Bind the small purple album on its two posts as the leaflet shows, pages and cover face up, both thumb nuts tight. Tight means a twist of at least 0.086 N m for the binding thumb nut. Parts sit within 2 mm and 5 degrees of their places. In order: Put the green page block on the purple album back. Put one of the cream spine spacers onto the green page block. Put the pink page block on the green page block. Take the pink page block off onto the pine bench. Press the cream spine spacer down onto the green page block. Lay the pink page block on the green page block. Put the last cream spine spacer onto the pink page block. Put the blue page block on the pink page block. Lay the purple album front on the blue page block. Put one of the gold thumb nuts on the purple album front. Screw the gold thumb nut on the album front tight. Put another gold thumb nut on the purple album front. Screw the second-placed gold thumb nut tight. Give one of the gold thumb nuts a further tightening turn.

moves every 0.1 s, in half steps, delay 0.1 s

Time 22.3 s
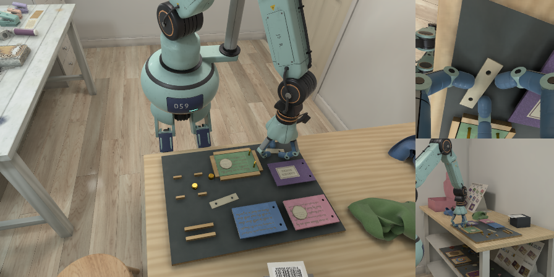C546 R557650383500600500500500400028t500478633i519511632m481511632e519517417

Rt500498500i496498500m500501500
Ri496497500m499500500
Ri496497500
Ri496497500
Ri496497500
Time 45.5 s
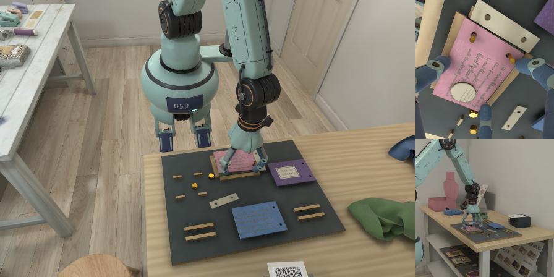C546 R527643367496600499519500402088t500444647i543527647m457526647e503512413

Rt500507500i492494499m508494499
Rt500507499i492493499m508493499
hold
Ri493492499m506492499
Rt500507500
R500500500
R500498500
R498496501
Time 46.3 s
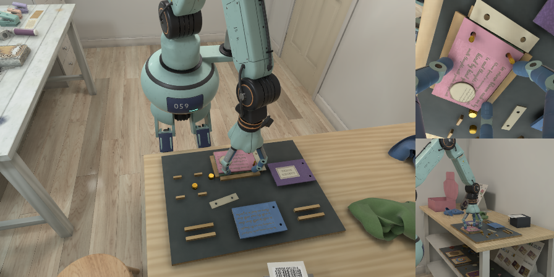C546 R527643367496600499519500402082t500447647i540526647m462526647e503512413

R498496501i494492499m503492499
R498494501
hold
hold
hold
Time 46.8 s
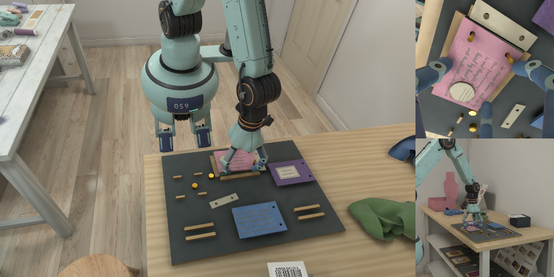C546 R527642366496600499519500402081t500446647i540525647m463525646e502511414

R502500499500498500500
R502500499500496500500i495492499m502492499
R502498499
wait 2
R500500500
hold
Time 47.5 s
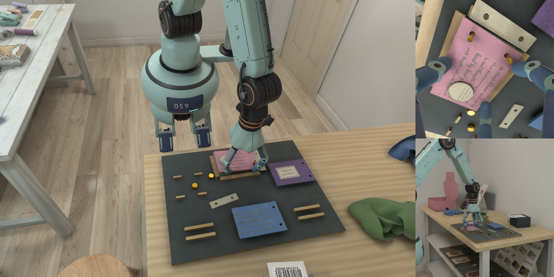C546 R528642366496600499521499402081t500445647i539525647m462524646e502511414

Ri497492499m501493499
hold
R500500500501500498500
hold
R500500500503498495500
R500502500
hold
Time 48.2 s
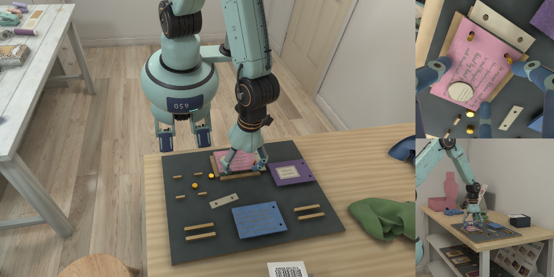C546 R528642366499600500522500402081t500445647i539525646m462523646e502511413

R500500500499500498500
hold
hold
R500498500
R500496500
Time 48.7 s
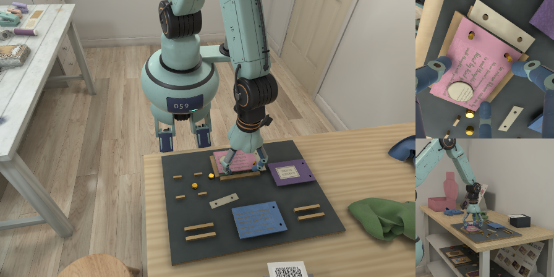C546 R528642366500600500521500402081t500445647i539525646m462523646e502511413

R500494500
R500492500
R500492500
R500494500
R500496500
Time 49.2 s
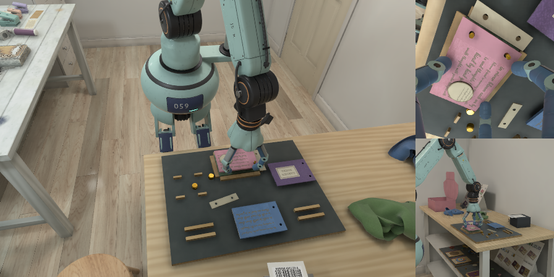C546 R528640366500600500522500402081t500445647i539525646m462523646e501510414

hold
hold
R500498500
R500494500
R500492500
R500492500
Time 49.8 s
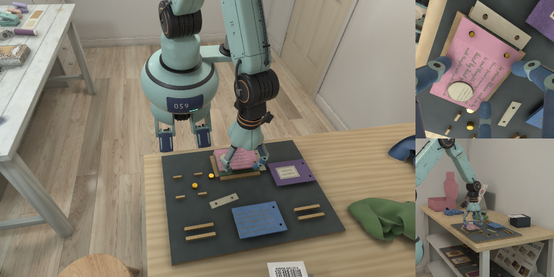C546 R528639366500600500522500402081t500445647i539524646m462523646e501510415

R500490500
R500490500
R500490500
R500490500
R500490500
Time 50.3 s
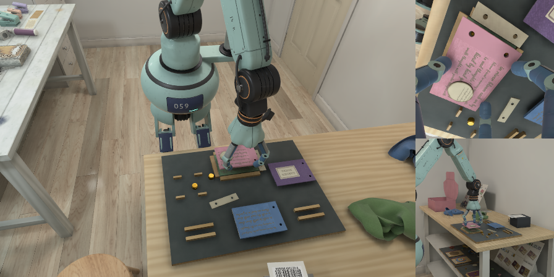C546 R528636366500600500522500402081t500445647i539524646m462523646e500508416

R500492500
R500494500
R500496500
hold
hold
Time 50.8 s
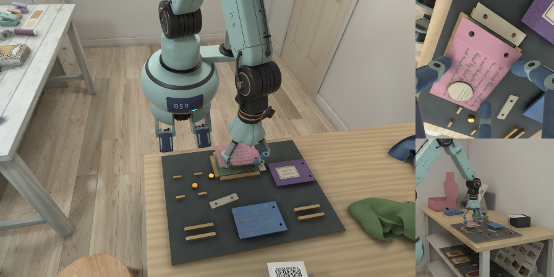C546 R528635366500600500522500402081t500445647i539524646m462523646e500508417

R515500487
R533500472
R553500453
R570500438500498500500
R583502428
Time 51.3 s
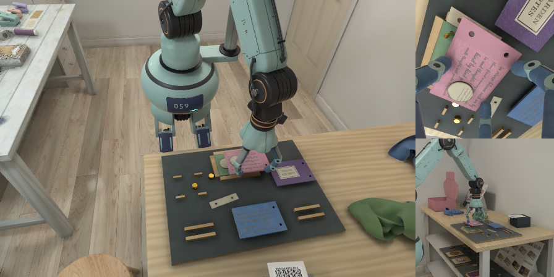C546 R537635358500600500522500402081t500445647i539524646m462523646e503512414

R586502423
R588500423
R590500422499498498500
R590502422
R583506426
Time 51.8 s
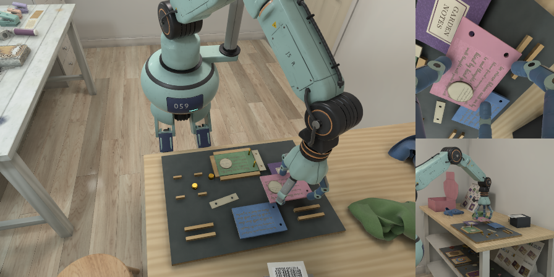C546 R563635335500600501523501403081t500445647i539524646m462523646e519536400

R565520444
R545534462
R522534481
R505528494
R499514498
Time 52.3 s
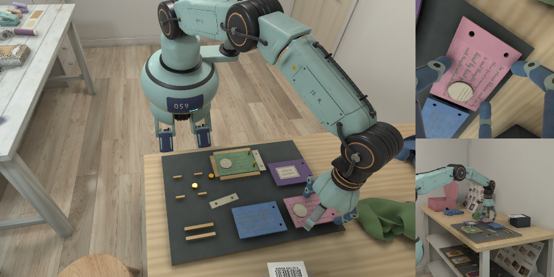C546 R574641327500600501523501403081t500445647i539524646m462523646e526555394

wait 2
R500500500t500507500i498495500m501496500
Rt500502500i499498500m500499500
Rt500499500i501501500m499501501
Rt500496500i503502500m497502501
Rt500494500i505503500m495503500
Rt500487500i513506500m486507500
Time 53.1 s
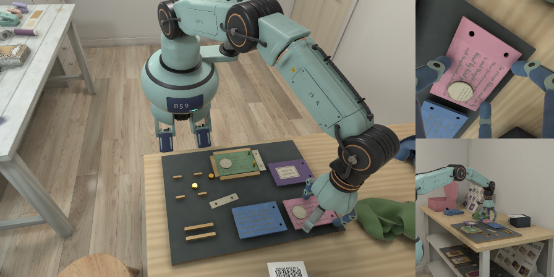C546 R574642327500600500523500403083t500444647i539525647m461524647e526555394

Rt500491500
Rt500496500
Rt500503500
Rt500506500
Ri501500500
hold
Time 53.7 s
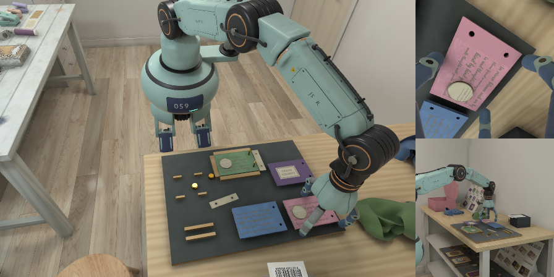C546 R574643327500600500523500403107t500437647i552531647m447531647e526555394

hold
R500496500
R500494500
hold
R500498500
hold
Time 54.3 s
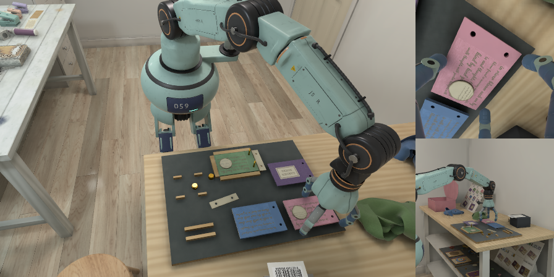C546 R574642327500600500523500403106t500439647i552531647m447531647e526555394

hold
R500484500t500505500i495497500m505497500
R499466502500498500500t500511500i490494500m510494500
R488456522500490500500t500510500i490494500m510494500
R475462543501482502500t500508500i490494500m510494500
R466474556500470500500i490494495m510494496
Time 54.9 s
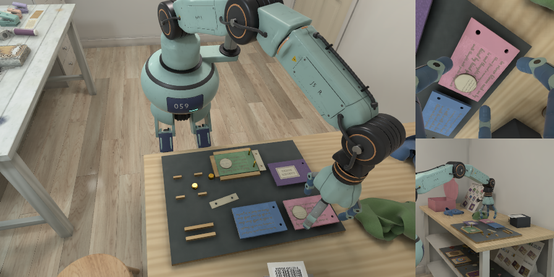C546 R573636329500600500527500404088t500448647i545526647m455526647e524548396

R464492562500460500500t500504500i490494492m510494492
R467498559501452502500t500509496i488493487m511494488
R471500552502448501500t500512491i490494490m510494489
R473500545502446499500t500512489i491494494m510494494
R475500543502444499500t500511490i497498498m503498497
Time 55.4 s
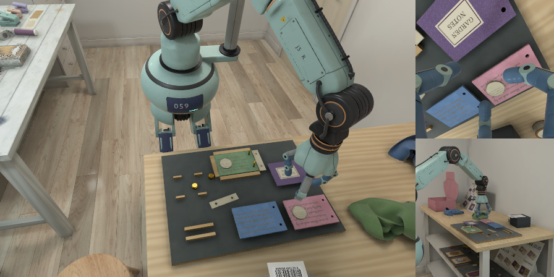C546 R564633344500600500561500421054t500460643i527516634m472517635e518528405

R477500542501442502500t500509494i496498499m504497499
R476500540501442502500t500506497i497499500
R476498540502444499500t500505499
R476498540502446499500t500498501i495497498m505497498
R475500545501446502500t500502500i500499500m501500500
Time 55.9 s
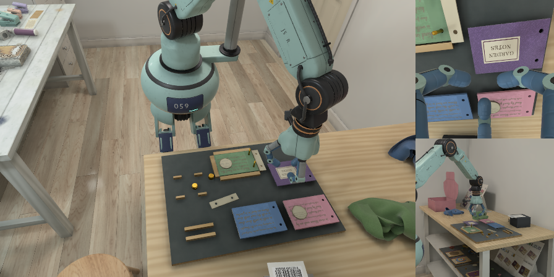C546 R557632355500600500593500464035t500473633i522513633m478512632e514519411

R471500550501446502500i501500500
R468500555500452500500
R463502561502456499500
R465510558502466499500
R474522547500480500500
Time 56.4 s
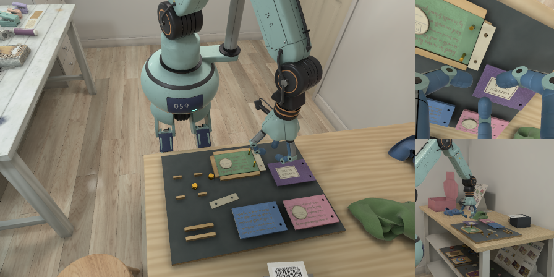C546 R548633370500600500599500512033t500475633i521512632m479512632e508510418

R485530527501490502500
R494530508
R500520500
hold
hold
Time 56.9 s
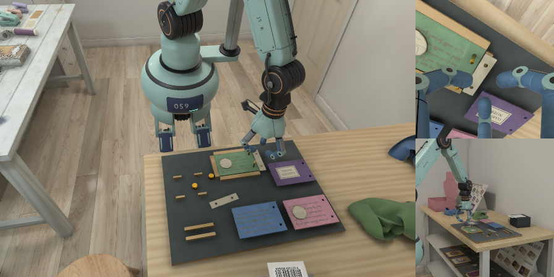C546 R544639376500600500598500522033t500475633i521512632m479512632e508510419

hold
R499510502498500499500
R499522502496500499500
R499526502496500499500
R499524502
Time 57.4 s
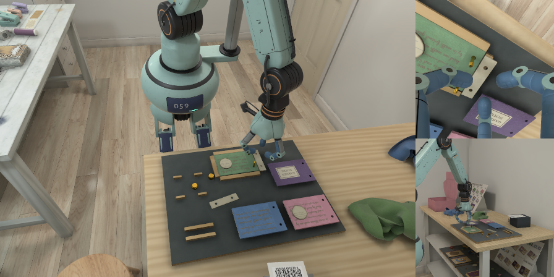C546 R544642376500600498598500522033t500475633i521512632m479512632e510511418

hold
R500504500
hold
hold
R500502500
R500504500
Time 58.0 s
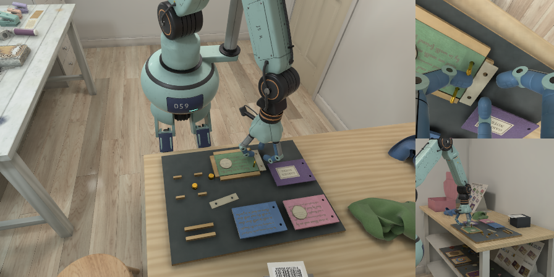C546 R544645377500600497598500522033t500475633i521512632m479512632e510512417

R500508500
R500510500
R500510500
R500510500
R500508500
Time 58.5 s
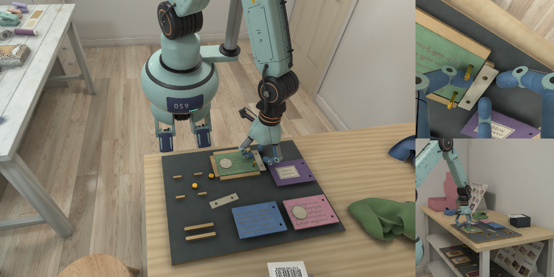C546 R544648377500600497598500522033t500475633i521512632m479512632e511514415

hold
R500500500
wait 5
Rt500505500i496498500m504498500
hold
Ri496498500m504498500
Rt500499500i496498500m504497500
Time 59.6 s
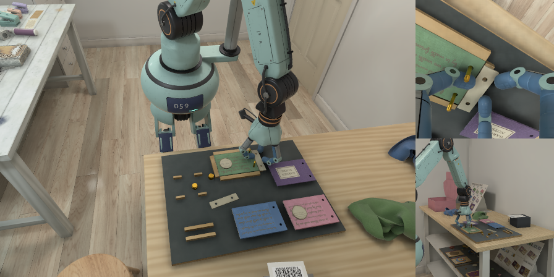C546 R544648377500600497598500522027t500479633i519511632m482511632e511514415

Ri496497500m504497500
Ri496497500m500499500
Ri496497500
Ri495497500
hold
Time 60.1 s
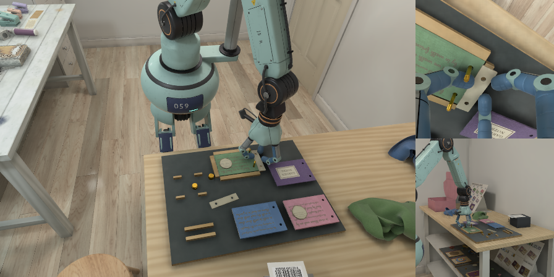C546 R544648377500600497598500522023t500477633i514509633m483510633e511514415

Ri495496499
Ri495496499
Ri495496499
Ri495496499
Ri495495499
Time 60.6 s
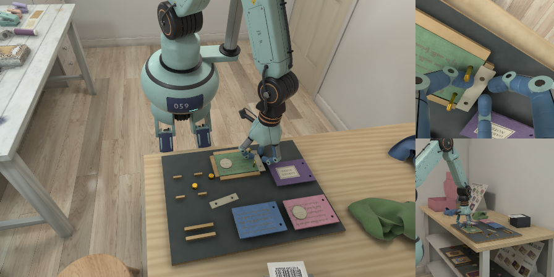C546 R544647377500600497598500522021t500477633i509507634m483510633e511514415

Ri495495499
Rt500503499i499497498m501499499
Rt500505498i497496496m504498498
Ri497495496
Rt500505498m504498498
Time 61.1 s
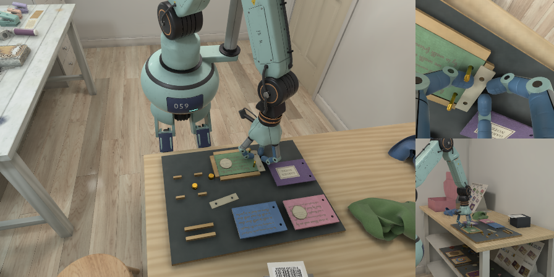C546 R544647377500600497598500522018t500477633i507507633m485509632e511514416

hold
Rm501499499
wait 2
R502494499
R502484499
R500480500
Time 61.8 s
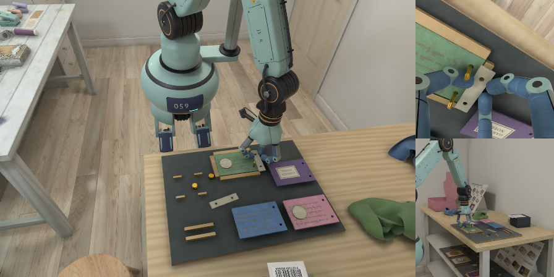C546 R544646377500600497598500522016t500477633i506507633m487508631e511513416

R500478500
R500478500
R499478498
R497482497504500505500
R496486495505498509500
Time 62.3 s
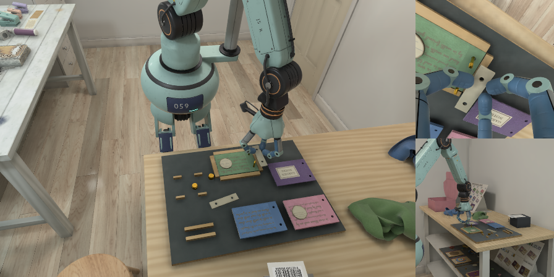C546 R544640376499600498598501522016t500477633i506507633m487508631e509510419

R499492496
R499498498501500502500
hold
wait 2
R497500503
R491502505499500502500
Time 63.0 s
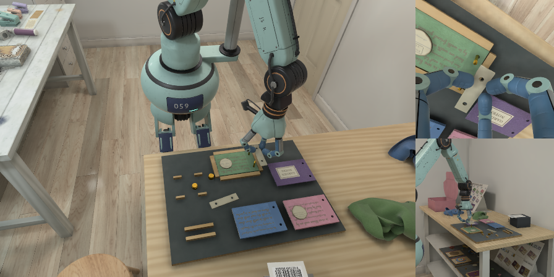C546 R544639376496600499597504522016t500477633i506507633m487508631e509510419

R488502503
R490502503499500502500
R490502503
R491502505499500502500
R489502505
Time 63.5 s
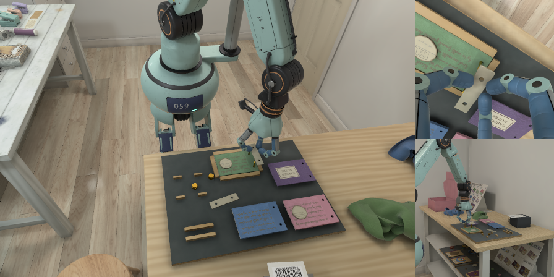C546 R541640377494600498597506522016t500477633i506507633m487508631e508509419

R493504504
R496508501
R498510501
R500510500
R500510500
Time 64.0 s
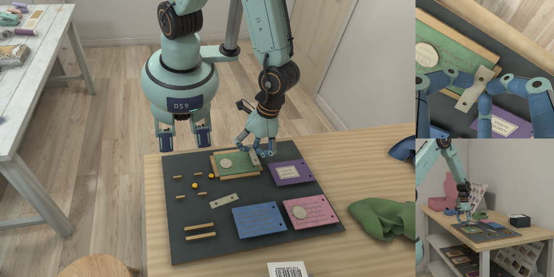C546 R539641378494600498597507522016t500477633i506507633m487508631e509510419

R500510500498500501500
R500510500
R500510500
R500510500
R500510500
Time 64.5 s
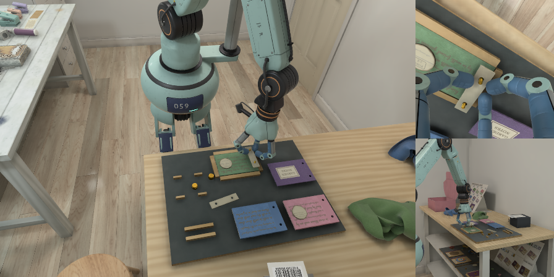C546 R539644378493600497597507522016t500477633i506507633m487508631e510512417

R500510500
R500510500
R500510500
R500510500
R500508500
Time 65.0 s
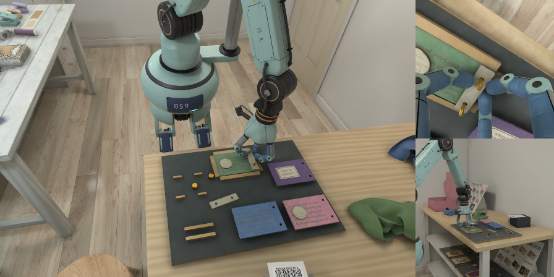C546 R539647378493600497597507522016t500477633i506507633m487508631e511513416

hold
R500500500
hold
hold
hold
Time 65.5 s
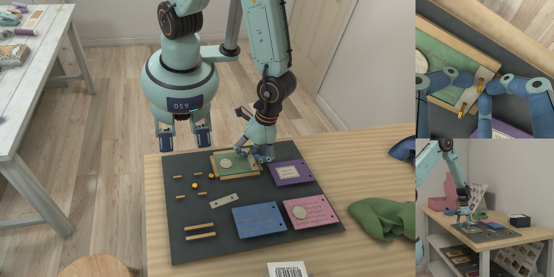C546 R539647378493600497597507522016t500477633i506507633m487508630e511513416

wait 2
Rt500504499i499496498m499500501
R500498500t500490508i514505509m487507511
Rt500469514i541520516m469518516
R500496500t500456512i550526513m457525513
R498490501t500457506i549527509m455526508
R500482500t500473499i550528500m460523500
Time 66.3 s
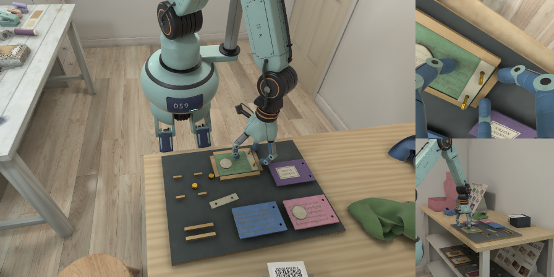C546 R539644378494600497597507522100t500435647i545526649m450529648e510511417

R506452492501502502500t500491499i524514496m480512497
R512430484500508500500i506504498m496502499
R529452463502520499500i497498501m503498501
R545482441502532499500m505497502
R549500438499542498500
